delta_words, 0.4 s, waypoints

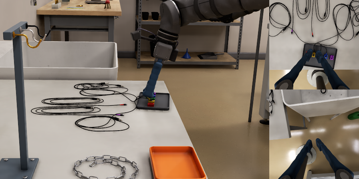R 121 282 1646, -17 98 -2, -11 0 99, 15. L 52 367 1194, -27 96 2, 9 1 100, 13. Camera 1231, 1 29 96, 100 -2 0

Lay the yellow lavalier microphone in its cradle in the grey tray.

R right 0 tipaway 0 L left 11 up 5 away 2 tipaway 2 cw 1 tipleft 14
